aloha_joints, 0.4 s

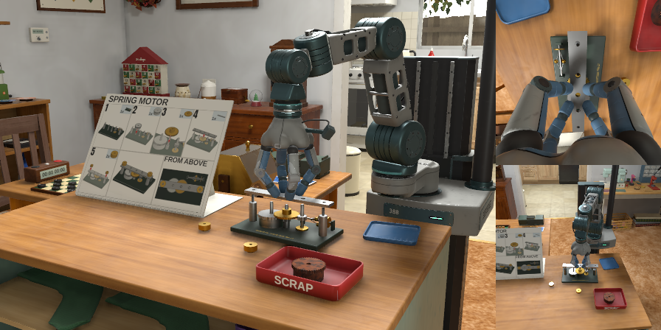R joints 3 18 10 97 0 72 28, 569 -138 100, 0 0 -100, 65 -76 0, 31, tips 0 -26 156, 24 0 156, 0 24 156, -25 0 156. Torso joints 511. Base. Camera 1602 384 423, -84 -50 -23, -51 86 -1
[0.050, 0.311, 0.182, 1.699, 0.005, 1.261, 0.494, 0.19, 0.000, -0.026, 0.156, 0.024, 0.000, 0.156, 0.000, 0.024, 0.156, -0.025, 0.000, 0.156, 0.511, 0.000, 0.000, 0.000]

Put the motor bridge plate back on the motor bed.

[0.049, 0.313, 0.190, 1.719, 0.005, 1.233, 0.493, 0.10, 0.000, -0.005, 0.145, -0.008, 0.000, 0.137, 0.000, -0.008, 0.136, 0.007, 0.000, 0.137, 0.511, 0.000, 0.000, 0.000]
